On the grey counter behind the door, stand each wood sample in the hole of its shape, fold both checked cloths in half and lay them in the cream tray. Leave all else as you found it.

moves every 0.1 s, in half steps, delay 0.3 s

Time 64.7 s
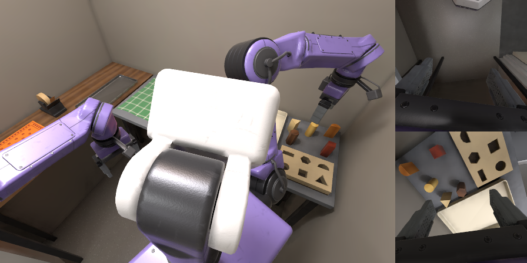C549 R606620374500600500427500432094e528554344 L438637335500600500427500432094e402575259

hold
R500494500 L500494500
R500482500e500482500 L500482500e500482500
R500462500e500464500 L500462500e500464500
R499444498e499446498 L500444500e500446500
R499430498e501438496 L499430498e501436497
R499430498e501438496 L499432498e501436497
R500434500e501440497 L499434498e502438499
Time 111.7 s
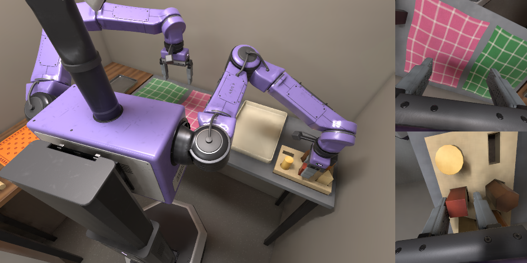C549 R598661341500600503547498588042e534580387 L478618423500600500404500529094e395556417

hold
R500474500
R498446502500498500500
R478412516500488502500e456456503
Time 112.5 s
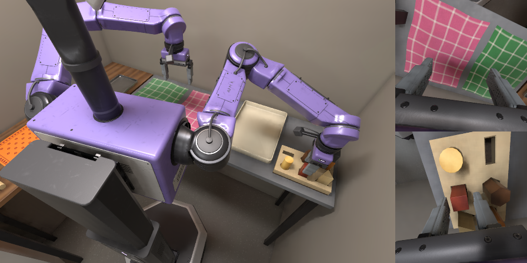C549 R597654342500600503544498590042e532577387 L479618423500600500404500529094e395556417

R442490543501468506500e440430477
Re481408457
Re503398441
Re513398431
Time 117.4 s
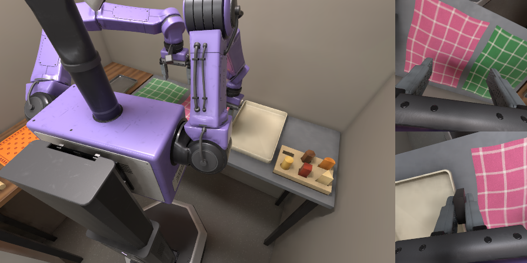C549 R529648394490598483412499548018e507533354 L478618423500600500404500529094e395556417

R670502414497376497500
R668508414498376498500e590504434
R666514415498378498500e577508445
R661524420498382498500e566514461
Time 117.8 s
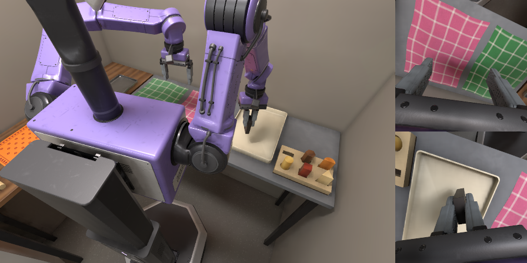C549 R552644383501598480400499492018e519530345 L479618423500600500404500529094e395556417

R647536428498392498500e560518480
R608548448499420496500e550522507
R565556467499450496500e540524525
R530546484
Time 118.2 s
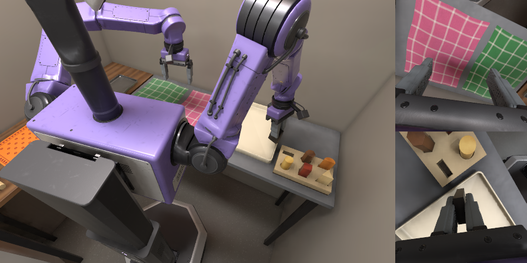C549 R578646370512598484424499435018e532531336 L478618423500600500404500529094e395556417

hold
R503512497
hold
hold
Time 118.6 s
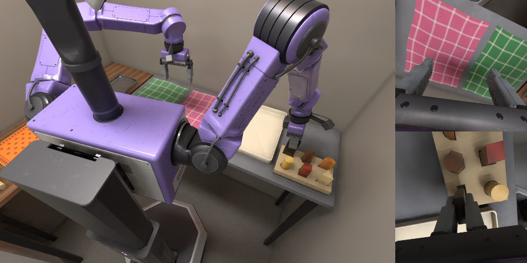C549 R591653364518598489451500413018e539534338 L479618423500600500404500529094e395556417

hold
hold
R498504502
R498506502500502500500
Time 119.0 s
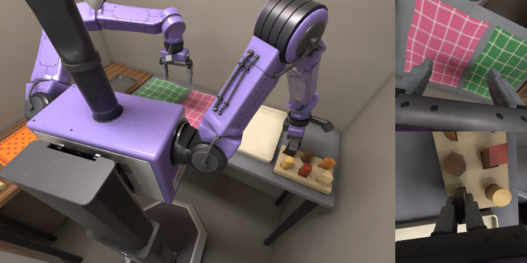C549 R592655363519598490452500412018e539535339 L478618423500600500404500529094e395556417

R498512500
R498514500
R498516500
R498516500
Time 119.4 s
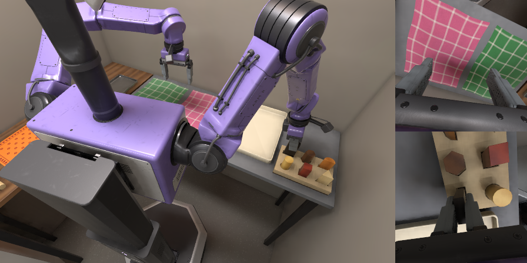C549 R591655364519598489452500412018e539535339 L478618423500600500404500529094e395556417

R500514500
R500514500
R500514500
R500516500
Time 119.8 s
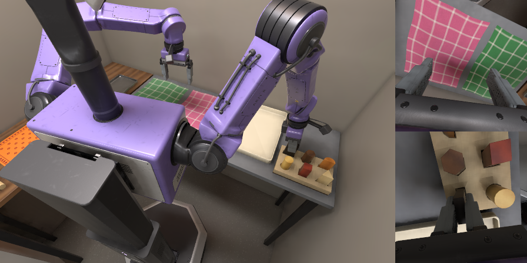C549 R591658364519598489452500412018e540536341 L478618423500600500404500529094e395556417

R500516500
R500516500500500500512
hold
hold
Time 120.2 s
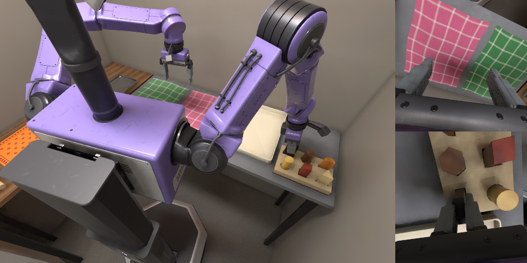C549 R591660364519598489452500412018e541537342 L478618423500600500404500529094e395556417

hold
hold
hold
E503500
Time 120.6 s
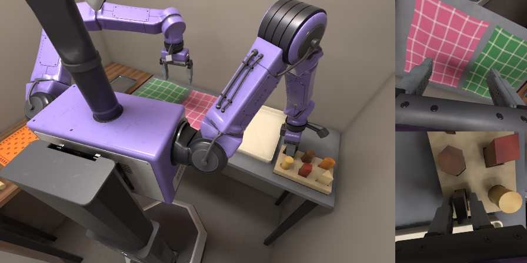C549 R591662364519598489452500412030e542538343 L478618423500600500404500529094e395556417

E519501
E547503
E582505
E615507
E637509
E647509
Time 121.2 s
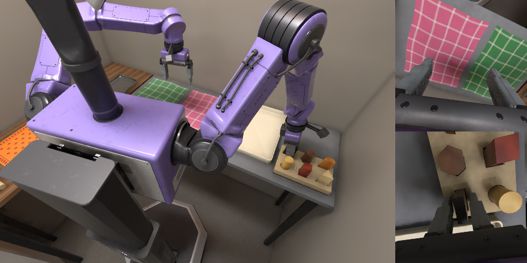C549 R591662364519598489452500412030e542538343 L478618423500600500404500529094e395556417

E642509
E624508
E594506
E557504
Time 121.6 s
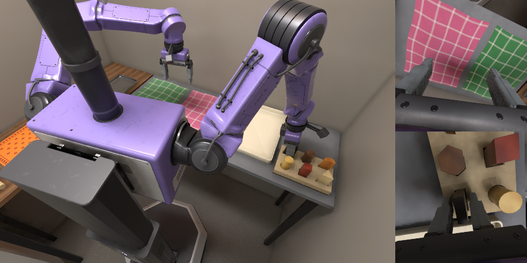C549 R591662364519598489452500412030e542538343 L478618423500600500404500529094e395556417

hold
hold
hold
hold
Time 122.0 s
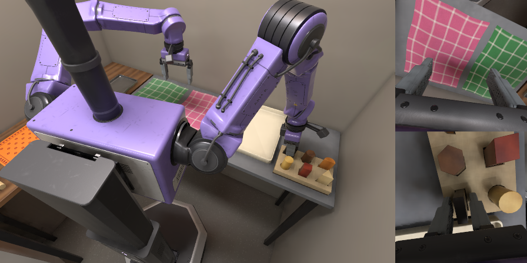C549 R591662364519598489452500412030e542538343 L478618423500600500404500529094e395556417

hold
hold
R500478500 L492504507500482500496
R496454501 L482508516500462500489
R486422509 L467514527500434500500
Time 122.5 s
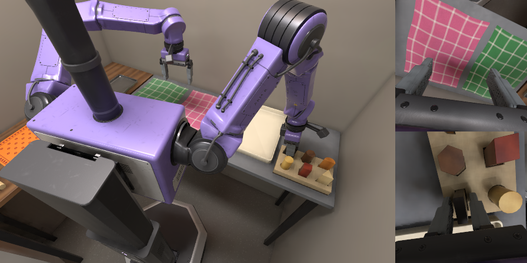C549 R591662364519598489452500412030e542538343 L478618423500600500404500529094e395556417

R467406521501500502503e437458459 L455520537500410500492
R435420545501500504500e426462479 L448524543500392500500
R403448566 L444526549500382500492
R381476583502500506500 L443526551500378500500
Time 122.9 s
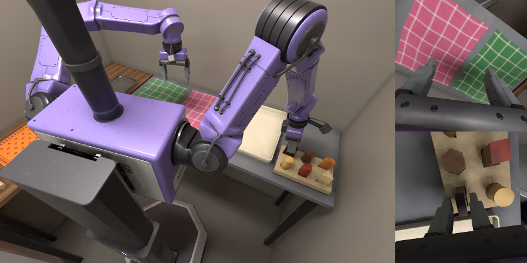C549 R591655364519598489452500412030e540535340 L476619426500600500400500509075e393556418

R371492590502500506500 L443528551500378500492
R365500590502500508500 L443528551500378500500
R363502591504500507503 L442528549500376500492
R363502591504502507500 L442526549500376500500
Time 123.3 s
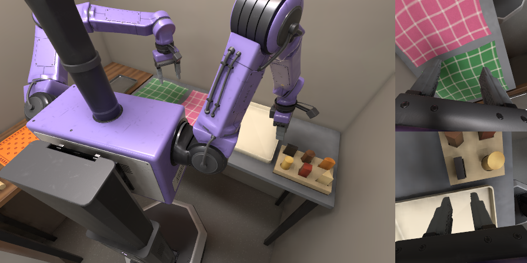C549 R574646376517598490452500413033e526530340 L466624434500600500418500443059e384558419

R363502593504502507500 L442528549500376500494
R363502593502500508500 L442528549500376500500
R361502593502500508503 L444528549501376502497e463508497
R361502593504500507500 L446526548501376502500
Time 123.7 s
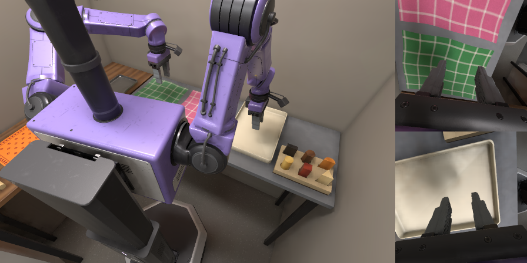C549 R557646387515599492451500413036e519530344 L459627440500600500461500408045e379560419

R361502591505500509500 L447526546501376502500
R361502591505500509500 L448526543500376500500
R361502591505500509500 L448528543500376500500
R361502591505500509500e469524547 L450528543500376500500
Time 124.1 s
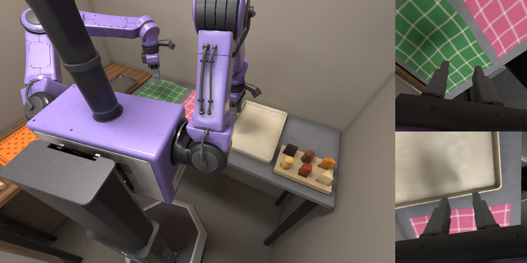C549 R536646402512599493451500413039e511531350 L450632448500600500526500403042e373562419

R359502592e482528550 L452528542500376500497
R359502592505500509500e491532553 L452528542501376502500
R360502589505500509500e497538558 L454526541501376502500
R360502589505500509500e498544561 L454526541501376502500
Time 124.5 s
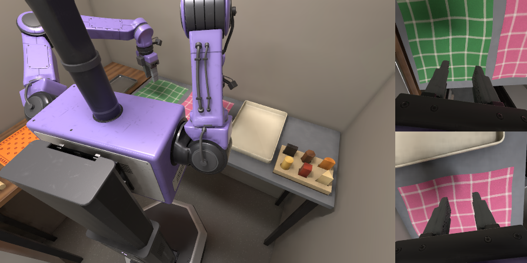C549 R516646415509600495451500413039e505534356 L442636455500600499579499439042e368565419

R360502589505502509500e495550564 L454528539500376500500
R359500592e496558568 L452530540500376500500
R361504591505502509500e498568574 L450532543500376500500
R364518588e498584580 L447542546501376502500
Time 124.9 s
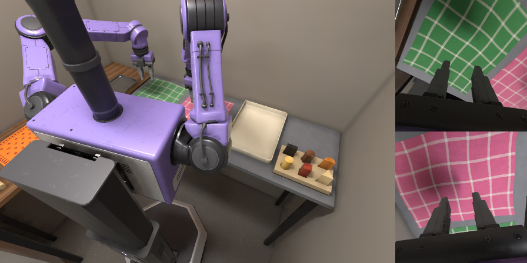C549 R495646429505600497451500413039e503539364 L435640461500600499600500500039e365567419

R375540583504500507500e496600583 L446558548501380502500
R396570570e498612580 L446584548501402502500
R418594555e502618573 L447606546500430500500
R443596539503502503500e505606557 L455606537500460500500
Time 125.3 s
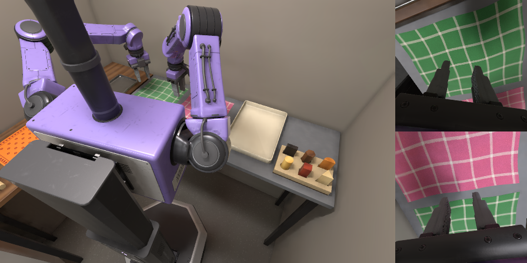C549 R474648442502600498451499413039e502548375 L428645467500600500579500561039e362570419

R462582524e507586542 L467588527
R479554515 L480556517
hold
L496512501
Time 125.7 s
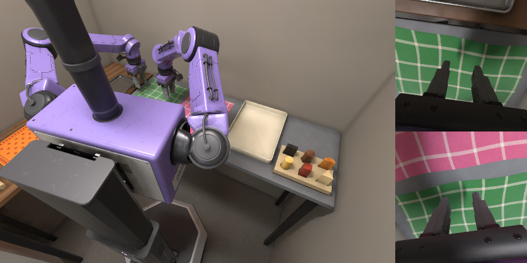C549 R462660450501600499451499413039e502565387 L420660474500600499551501586039e360577421

hold
hold
L500500500
R500502500 L500502500
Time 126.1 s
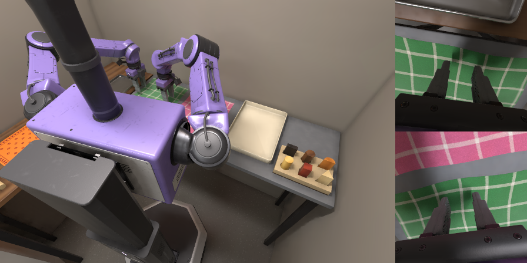C549 R460665451500600500450500413039e502572390 L418665476500600500550500587039e360581423

R497516499 L497516499
R497532499 L497530499
R497542499 L497540499
R498540501 L497540499
R500530500 L500530500502500499500
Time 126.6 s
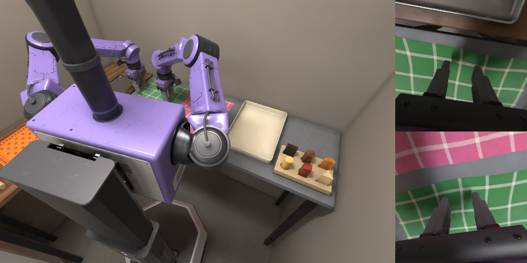C549 R460666452500600500450500413039e502572390 L418666476500600500550500587039e360581423

R500520500 L499520498
R499514498 L499512498
R499510498 L499510498
R500508500 L500510500
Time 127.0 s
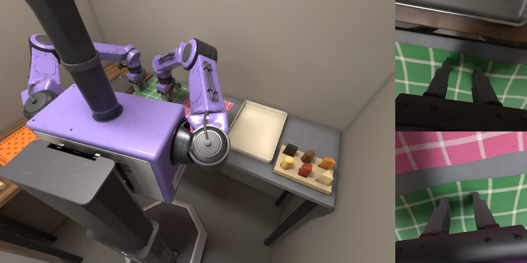C549 R459672452500600500450500413039e501576391 L417672476500600500550500587039e361584423

R500508500500498500500
L500508500
hold
L500506500
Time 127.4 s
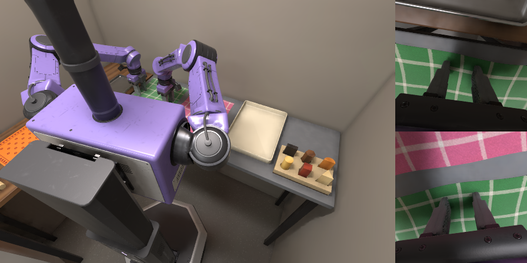C549 R459673451500600500450500413039e501577391 L418673475500600501550499587039e361584423

R500506500500500500490 L500506500500500500490
R500506500500500500490 L500506500500500500490
R500506500500500500490 L501508502500500500490
R500506500500500500490 L501506502500500500490
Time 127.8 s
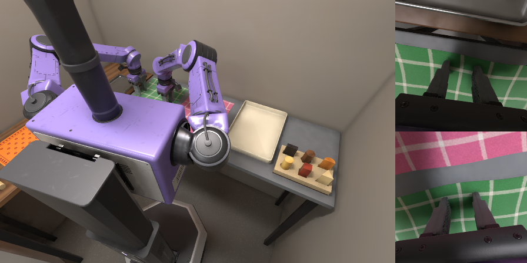C549 R459673451500600500450500413037e501577391 L418673475500600500550500587037e361584424

R500506500500500500490 L501506502500500500490
R501506502500500500490 L501506502500500500490
R503506501500500500491 L501508502500500500491
R503506501500500500495 L501506502500500500495
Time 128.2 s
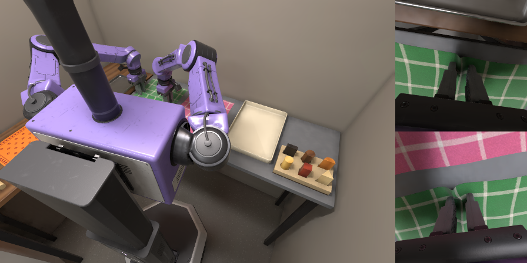C549 R459673451500600500450500413019e501577391 L417673475500600500550500587020e361584424

R503506501500500500495 L501506502500500500495
hold
hold
L501508502
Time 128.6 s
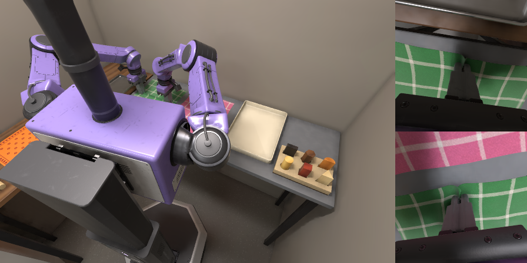C549 R459673451500600500450500413003e501576391 L417673475500600501550500587003e361584424

hold
hold
L501506502
hold
R503508501
hold
R503506501
L501508502
hold
hold
L501506502
hold
R503508501
hold
R503506501
L501508502
hold
hold
L501506502
hold
R503508501
hold
R503506501 L501508502
hold
hold
L501506502
R503508501
hold
R503506501
L501508502
hold
hold
L501506502
R503508501
hold
hold
R503506501 L501508502
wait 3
R503482501e510494499 L501484502
R503456501e520482496 L501456504
R503416503e526464490 L501416504
R503386501 L501384502
R501366497 L499364498
R501358497 L499358498498500501500
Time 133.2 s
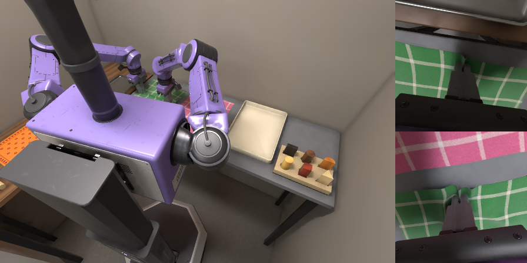C549 R459671451500600500450500413002e502576391 L418671475500600500550500587003e360583423

R505356494 L503358497498502501500
R508360487499504498500 L511360495500504500500
R523372466501510497500 L532370482505510503500
R536386441505518494500 L553384467512518505500
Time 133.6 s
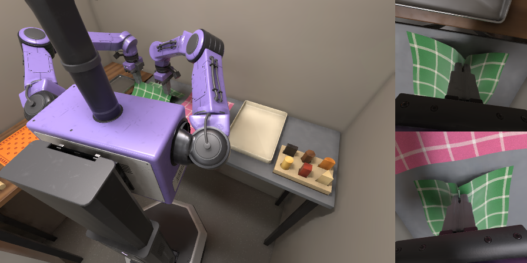C549 R460650452500600501450501413002e505564386 L418650475500600501550499587003e358573419

R553410414508526493500e547400416 L576408449516526505500
R564434396510532491500e551400402 L594432439521532506500
R569460386512536490500e547408393 L605458432525536505500
R569478384511536488500e535418391 L608476431526538502500
